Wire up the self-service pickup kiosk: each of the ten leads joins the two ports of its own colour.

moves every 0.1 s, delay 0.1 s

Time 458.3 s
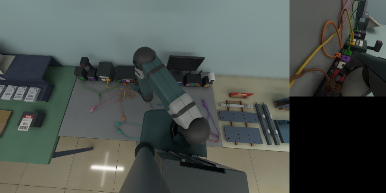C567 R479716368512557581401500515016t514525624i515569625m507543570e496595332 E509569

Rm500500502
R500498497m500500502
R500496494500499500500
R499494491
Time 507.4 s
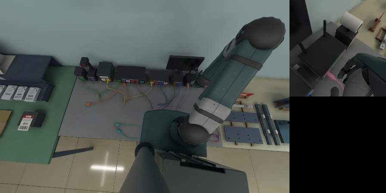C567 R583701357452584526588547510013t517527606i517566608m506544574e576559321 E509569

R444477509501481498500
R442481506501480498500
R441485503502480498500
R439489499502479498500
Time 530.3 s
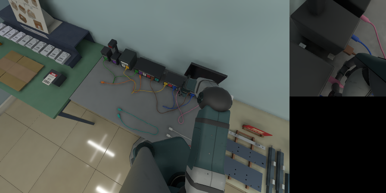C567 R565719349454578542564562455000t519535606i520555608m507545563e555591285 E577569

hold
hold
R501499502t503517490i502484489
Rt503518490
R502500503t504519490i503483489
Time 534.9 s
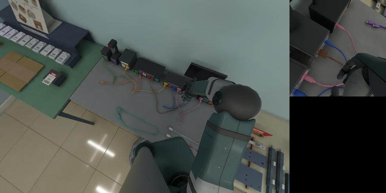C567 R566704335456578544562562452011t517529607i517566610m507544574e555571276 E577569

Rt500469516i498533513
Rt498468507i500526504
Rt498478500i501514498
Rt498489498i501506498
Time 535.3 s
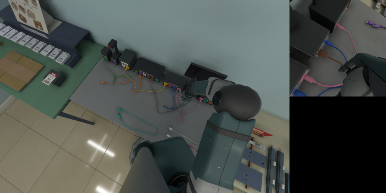C567 R566704335456578544562562452061t517496625i515600625m507544574e555571276 E577569

Rt498495499
Rt499497499
hold
B499500501
B495500503
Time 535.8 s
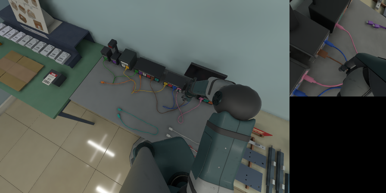C567 R566704335456578544562562452070t515488623i515602625m507544574e555571276 E577569

B487500508
B475500513
B464500516
B454500520
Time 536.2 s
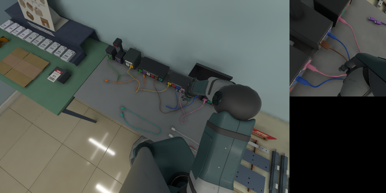C567 R566704335455578544562562452071t516487623i515602625m507544574e555571276 E577569

B446500526
R499500499 B439500531
R498500499 B433499537
B430499541
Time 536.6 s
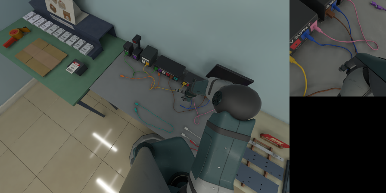C567 R566704335455578544562562452071t515487623i515602625m507544574e551571276 E577569

R499499500500499500500 B429499543
B431499543
B434499544
B439499541
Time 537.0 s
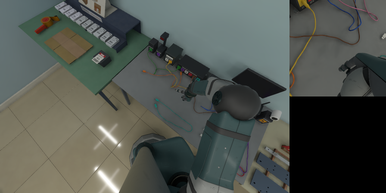C567 R566704335455578543563562453071t515487623i515602625m507544574e555571276 E577569

B445499537
B453500533
B463500526
B474501519
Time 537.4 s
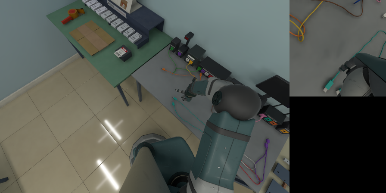C567 R566704335455578543563562453071t515487623i515602625m507544574e553571276 E577569

B485501512
R502500500
hold
hold
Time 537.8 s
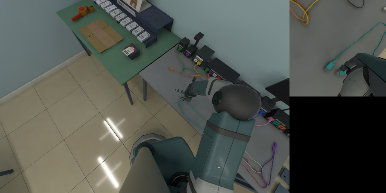C567 R566704335455578544563562453071t515487623i515602625m507544574e556571277 E577569

hold
hold
B500500500
hold
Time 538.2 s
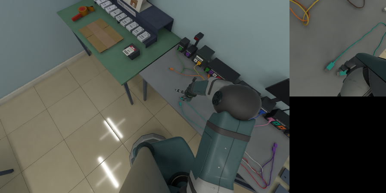C567 R566704335455578543563562453071t515487623i515602625m507544574e556571276 E577569

B501500501
B507500507
B516500518
B528501531
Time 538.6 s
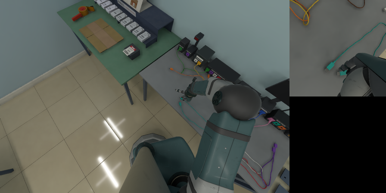C567 R566704335455578544563562453071t515487623i515602625m507544574e556571277 E577569

B538501542
R500500501 B547502551
B554503559
R499500500 B561504568
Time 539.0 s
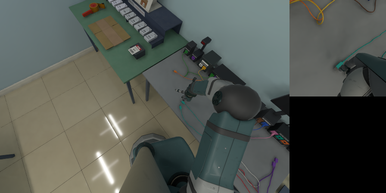C567 R566704335455578544563562453071t515487623i515603625m507544574e556571277 E577569

B567504574
B571505578
B572505581
R499500501 B571505580
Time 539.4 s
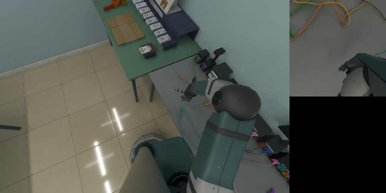C567 R566704335455578544563562453071t515487623i515603625m507544574e557571279 E577569

B569505578
R499500500 B567505575
B562504569
B555503560
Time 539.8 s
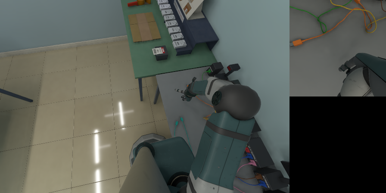C567 R566704335455578544563562453071t515487623i515602625m507544574e555571277 E577569

B547503552
B538502543
R500500499 B527502530
R501500499 B517501518
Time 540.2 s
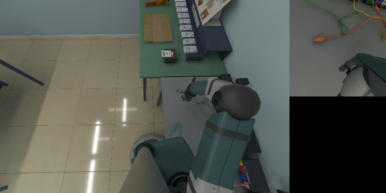C567 R565704335455578543563562453071t515487623i515602625m507544574e555571276 E577569

hold
hold
R500499499
hold
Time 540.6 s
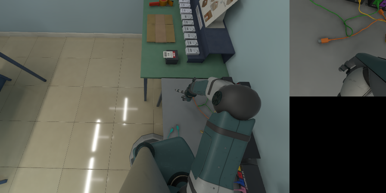C567 R566704335455578543563562453071t515487623i515602625m507544574e555572276 E577569

hold
hold
hold
hold
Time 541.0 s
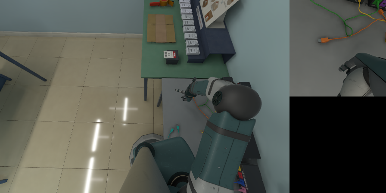C567 R566704335455578543563562453071t515487623i515602625m507544574e555571276 E577569

hold
hold
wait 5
E493500
E475500
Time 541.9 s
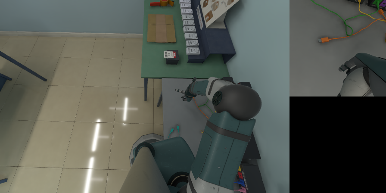C567 R566704335455578543563562453071t515487623i515602625m507544574e555571276 E577569

E448500
E417500
E388500
E363500
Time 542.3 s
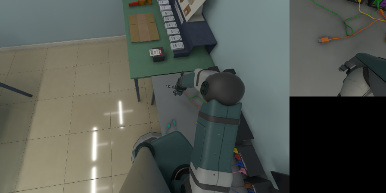C567 R544704348447578533571562468071t515487623i515602625m507544574e546571289 E564569

E344500
E332500
E327500
E330500
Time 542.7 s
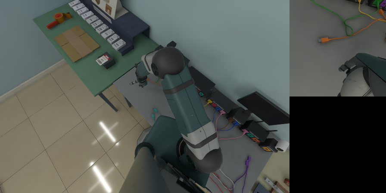C567 R470704356438578494577562517071t515487623i515602625m507544574e507571309 E527569

E341500
E359500
E383500
E412500
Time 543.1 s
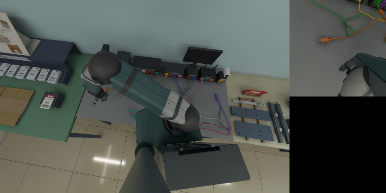C567 R404704316454578458550562560071t515487623i515602625m507544574e462571302 E490569

E445500
hold
hold
hold
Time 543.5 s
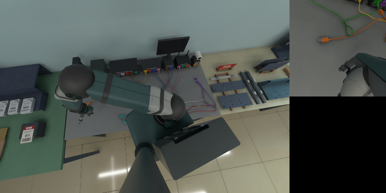C567 R389704292466578448535562570071t515487623i515602625m507544574e448571292 E476569

hold
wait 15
R500499501500500501500t500503501i500499501
R500497508501497505500t500517502i500488501
R499495515502495510500
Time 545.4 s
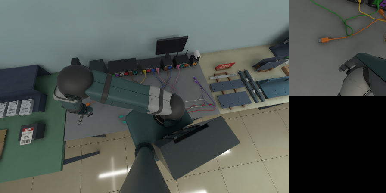C567 R388704292465578448533562571068t515489623i516601625m507544574e448571292 E476569

R498493520503493514500t500513500i500489500
R497492522505492516500t500509499i500491499
R497493526507491517500t500511500i500490500
R497495528509490518500t500513500i500489500
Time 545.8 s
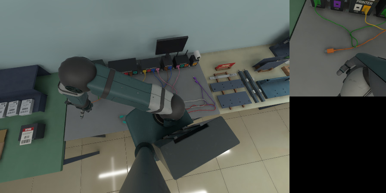C567 R387701300456573448513563577042t516508624i516585625m507544574e450568296 E476569

R497497529510491518500t500512500i500488500
R498498526511492517500t500509500i500488500
R499499517507495511500t500508500i500495500
R500500509504498505500t500502500i500496500
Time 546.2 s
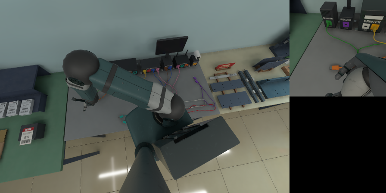C567 R385699310446568452489551585021t515521625i516571626m507544574e451568302 E476569

R499502510505497506500t500503500
R498503518509495511500t500502499i500495499
R497505525513494514500t500502500i500499500
R497508526516493515500
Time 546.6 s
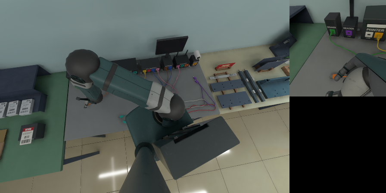C567 R384700316440567455479541589015t516525624i516567625m507544574e450571305 E476569

R497509523515494514500
R498509518512496511500
R499506511507498506500i499500500
R500504506504499503500
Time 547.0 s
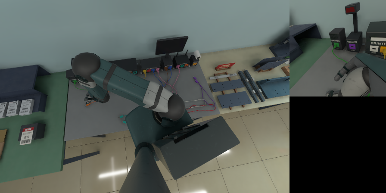C567 R383703324433564463467520592015t516525625i516568626m507544574e448580311 E476569

R499509510507499505500
R498516516511498508500
R499520515510498507500
R499519510507499505500
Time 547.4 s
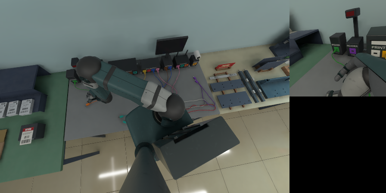C567 R382708330428562468463505593016t515525625i515568626m507544574e446588314 E476569

R500516504
R501512502
R501506501
hold
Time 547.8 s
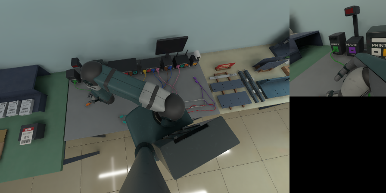C567 R382714331427562471463500593016t515525625i515568626m507544574e444597316 E476569

R500500500
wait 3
R500500501
hold
R500500501
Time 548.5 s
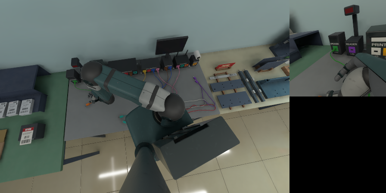C567 R382715331427562471463500593016t515525625i515568626m507544574e444597316 E476569

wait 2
R497502496500499500500
R494505492500498500500
R491507489500497500500
R491508488500497500500
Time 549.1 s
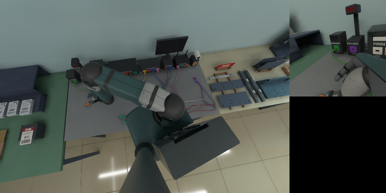C567 R381715330427561470462500592016t515525625i515568626m507544574e444598315 E476569

R491510488500497500500
R492512490
R495512493500498500500
R498510497
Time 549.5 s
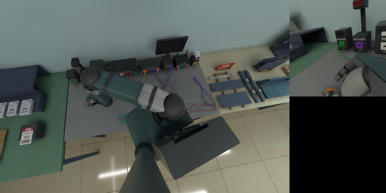C567 R377720325428562467458500591016t515525625i515568626m507544574e442603313 E476569

R500509499
R500508500
hold
hold
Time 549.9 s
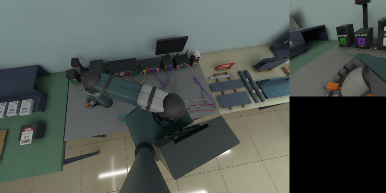C567 R376724324429562467458500591016t515525625i515568626m507544574e442607312 E476569

R501501500500500500500t499506500i500494500
hold
Rt499506500i500493500
Rt500505500i501493500
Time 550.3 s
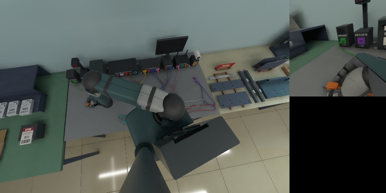C567 R376724324428561467458500591010t516529625i515565626m507544574e441607312 E476569

Rt499505500i501493500
Rt499506500i501493500
Rt499504498i500495498
Rt500509497i502490496m500500498
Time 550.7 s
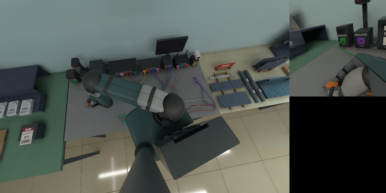C567 R376724324428561467458500591004t516532625i516559627m507544574e441607312 E476569

Rt500513495i502486494m500500497
Rt500514495m500500497
Rm500500497
R500500501t500511496i502489496m500500497
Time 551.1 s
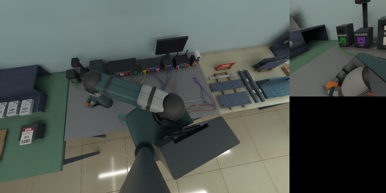C567 R376724324429562467458500591003t516533624i516558626m507544571e441607312 E476569

Rt500513496i502488496m500500497
Rt500512497i502489497m500500497
Rt499508498i501494498m500500497
R500499500i501493498m500500497
R500494500t500509497i501491497m500500497
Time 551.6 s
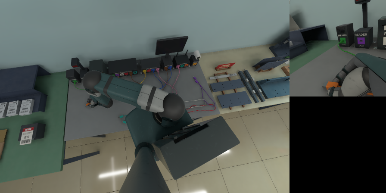C567 R376724325429562467458500591003t516533624i516558626m507544566e442607312 E476569

R501486500
R504476501m500501498
R509468503500501500500
R519460505500502500500
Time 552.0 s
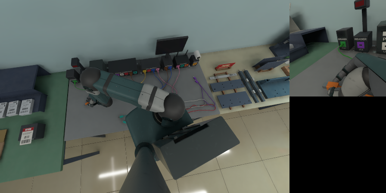C567 R378717325429562467458500591004t516533624i516558626m507545563e442602312 E476569

R527458506500503500500t501510497i502490496
R521470504t501512497i502488496
R511484502t501514496i502486495
R510487502499501500500t502516495i503484494
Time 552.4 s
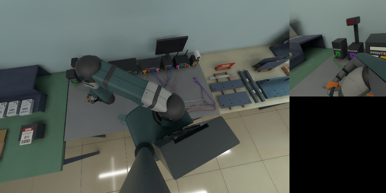C567 R386703327428562469461500592004t516533624i516558626m507545563e446586314 E476569

R517479504499502499500t501510497i502490496m500500499
R526465507498503496500t501509498i501491497
R532457509497504492500t501510497i501490496
R534453510495505488500t502512496i502488496
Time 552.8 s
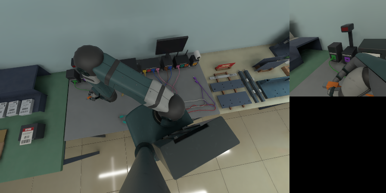C567 R394692329429564471465503593004t516533624i516558625m507545562e451576314 E476569

R531455510493505485500t502514495i503486495
R520471506495503489500t502516495i503484494
R509487503497501494500t502517494i503482493
R509487504497502493500t501515495i501484494
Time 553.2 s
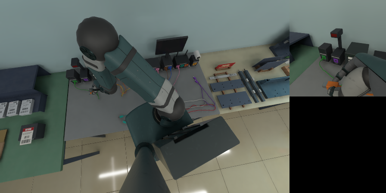C567 R404678332437572470471514595003t516534624i517558626m507545562e466553312 E476569

R515474506495503490500t501509498i500490497
R526460508493504486500
R531453508492505484500
R531451509491505484500t502512497i502487496
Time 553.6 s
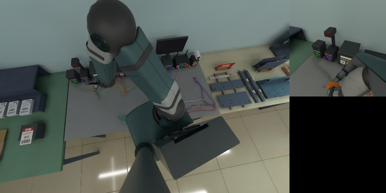C567 R413667335448578467479526594004t516533624i516559626m507545562e478542308 E476569

R529455507492505486500t502514496i503485495
R519470504495503491500t502516495i503484494
R509485503t502518494i503482493
R507485504498501497500t502515495i502484494
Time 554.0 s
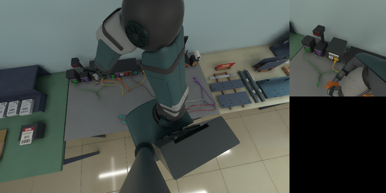C567 R422652336458582462489537592003t517534625i517558626m507545562e498531300 E476569

R512473506497503495500t501510497i501490496
R518457508496504494500
R519448511496505495500
R515444513497505496500t501512496i501487496
